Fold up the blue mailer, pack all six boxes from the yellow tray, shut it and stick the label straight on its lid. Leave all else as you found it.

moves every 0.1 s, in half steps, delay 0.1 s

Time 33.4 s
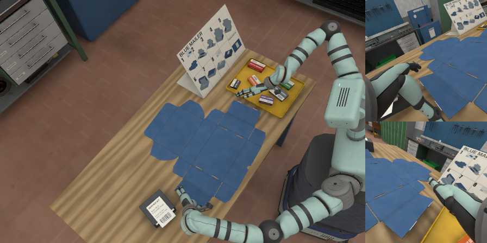C560 R555831457484591461406497533025t548587562i522620582m503629586e642770509 L478830339528591530570502428081t512529592i518394593m503392593e552803296

R506500525510476499500 L513496520488498514500i500512508m500513508
R506502527512474498500t501499500 L513496520486498514500t500496502i500506504m500506503
R504502527514472498500 L511496522484498514500t500496502i500507503m500506503
R506502527514470498500t500499500 L511496522484496516500t500494503
R506502529514468498500t499500500 L513496524484496516500t500494504m500501501
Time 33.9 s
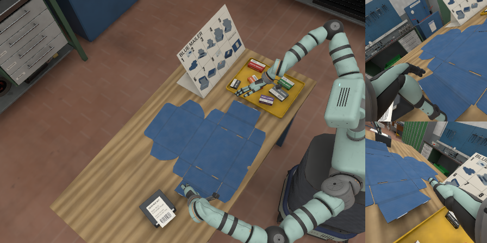C560 R556832464494595469400496509025t547587562i522620582m503629585e645770510 L480831344515597518571502430081t513517600i518409604m503407604e555802291

R506502529516466498500 L513494524484498516500t500494502i500506502m500504501
R508502529516464498500t499501500 L513496524483498518500t500499500i500497499m500501500
R508504529516466498500 L512496526484496516500t500498501
R506504527514468500500t501500500 L514496526484496516500
R506504527514468500500e492506501 L515498524486498516500
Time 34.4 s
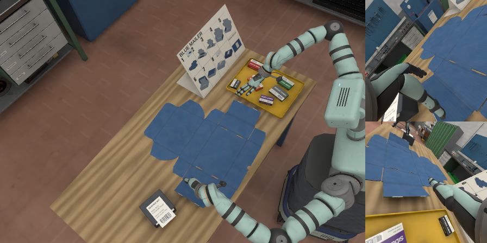C560 R558834473503598483403499476025t546587562i522620582m503629585e646773511 L482831350499600502573502432081t512512602i517413605m503411605e556799289

R508504525514468498500e488502498 L515498524486498514500
R507504523514472498500 L513498524486498510500
R505506523514474498500 L515500524488498510500
R505508521512476500500 L514498526491498509500
R506508517510480499500 L515498524491498507500
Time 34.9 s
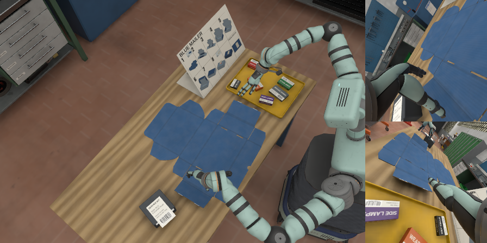C560 R559836481507600498414505450025t547587562i522620582m503629585e645774511 L485831357487598488575502434081t512510603i517412604m503410605e555798290

R506508515508484499500 L515498524493500505500
R505510511506488499500 L517502525497500504500
R503512508504492499500 L518524527
R503516505502494500500 L520548529e492520515
R502530500 L519566525e492526513
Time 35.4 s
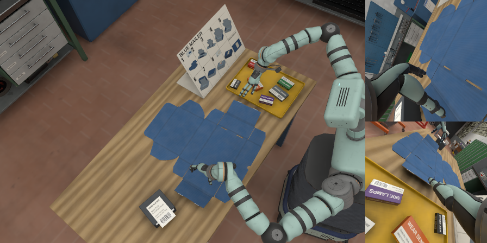C560 R560840485508600505422509438025t547587562i522620582m503629585e643776512 L489834364482597483575502434081t512510603i517412604m503410605e553799294

R500544498 L517572521
R499550494 L510558512
R494544487 L504536503
R484528469499500504500 L502518498
R471512449495500507500e457502488
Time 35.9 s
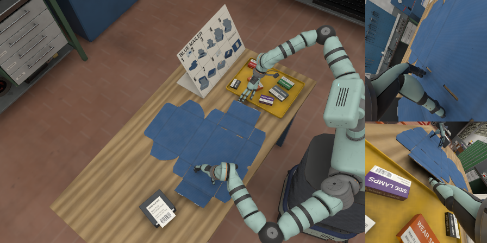C560 R559852484508600506423509437025t547587562i522620582m503629585e640781512 L491850369483597483575502434081t512510603i517412604m503410605e552806295

R463500434488504516500e463504489 Lt501500500
R462494430482508524500 Li501499500
R466496439480506525500 L502500498
R471498451482504524500 Lt502500500
R475500460485504522500
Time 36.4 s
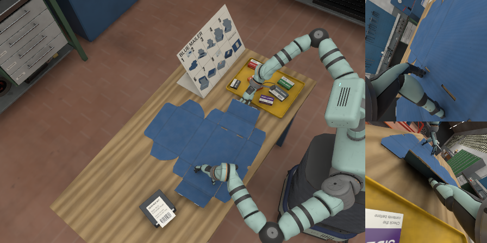C560 R549854467492599494420490440025t547587562i522620582m503629585e632783510 L492851369483597483575502434081t512511603i517411604m503410605e552806295

R479502463485502522500i501501499m501500500
R475504464487502520500 Li501500500
R467504463487504520500 Lt503500500
R454502453487504520500
R444500443487504522500
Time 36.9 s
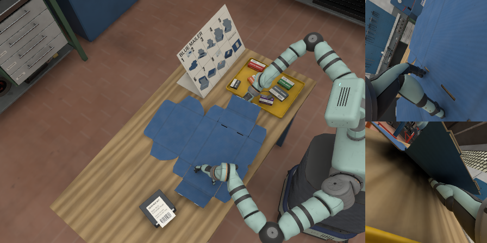C560 R540855457473594481423467446025t547587562i523621581m504628586e627788509 L492851369483597483575502434081t512511603i517410604m503410605e552806295

R440498441487504520500i499500500m500501499e436518465 Lt503499500i502501500
R439498449490504517500e442528465
R435498472494504513500e459552476 Lt503499500
R432498494497502510500m500501499e481594491
R433498515497502506500e499632494 Lt502497502i500501501
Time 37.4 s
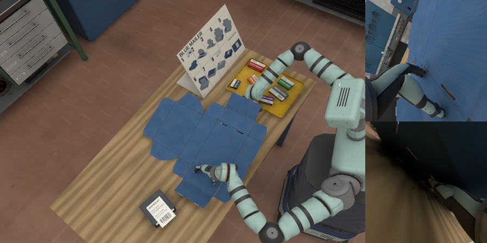C560 R522856444458586472428449453025t547587562i522621581m504628586e612795501 L492851369483597483575502434081t512511602i518410603m503410605e552806295

R439498532499504504500m500502498e500630484 Lt501483504i499510503m500506501
R461498529500504502500e499586482 Lt501468503i499520504m500512501
Re498538488 Lt502461502i500525504m500514501
R498496502500502502500i501500499m499502498 Lt502474502i500515503m500506501
R500496500m499502497 Lt503495501i500502501m500498501
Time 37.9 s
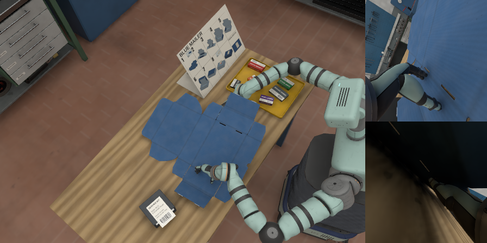C560 R509856448456585472428447455025t547587562i522621581m504629585e612818498 L492850369483597483575502434059t510493606i517423607m503421606e552806295

Lt502510500i501494499m500493500
Ri501500500 L498504498505498497500t503516499i501490498m500493499
Ri499500501m500501499 L501496496513494492500t503517499i501490498m500494499
L501486494522490491500t504517499i500490498
Ri499501499 L503478494526488490500t503511498i500493498m500497500
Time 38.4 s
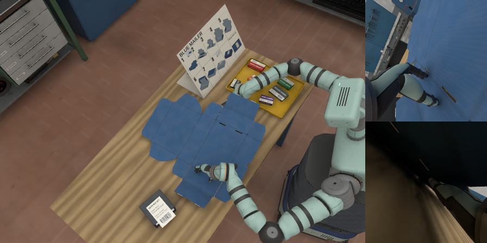C560 R509857449455585472428447455025t547587562i523620582m503629586e612819498 L492849369486598487577502436064t510495606i517421607m503415606e553806295

Rm501500500 L503474496528490488500t502507499i500495499
L502472498528490488500t501507498i500495498m500498499
Rm501501498 L504472501526492490500t500505498m500498499
L504470501521494493500t500503499i500497499m500498500
Rm500501499 L518466505520498501500
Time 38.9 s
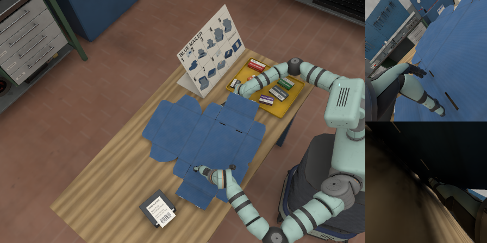C560 R509856448455585472428447455025t547587562i522620581m504629585e612818498 L492844369497599511583508445081t513509603i518413605m503411605e555804290

Rm500499501 L539464512517504509500
Rm499499501 L562458519514508518500
L583456528512510526500
L594462536512510530500
L593472542512510530500
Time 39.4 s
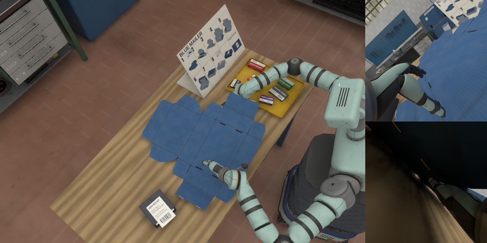C560 R509856448455585472428447455025t547587562i522621581m504628586e612818498 L504833374486596526579526444081t513510603i518411604m503410605e561801282

L585488545510508528500
L574504549508504525500
L564512548509500523500
L557514543507498521500
L540508530504500515500
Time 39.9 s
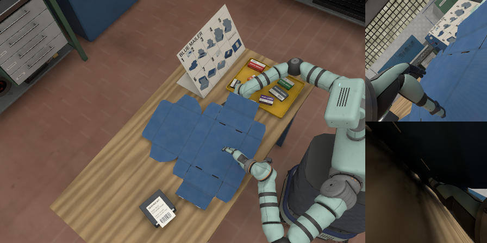C560 R509856448455585472428447455025t547587562i522621581m503629586e612818498 L525832386463586535566551444081t513510603i518411604m503410606e561810283

Rm501501499 L518502513
hold
hold
hold
hold
hold
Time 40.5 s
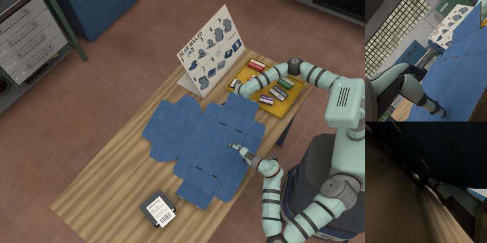C560 R509856448455585472428447455025t547587562i522621581m504629585e612818498 L530833390458583537562556445081t513510603i518411604m503410606e559817287

L500498498
hold
hold
Rm499500500 L502502500502500500500
L502526500
L504548499502500502500
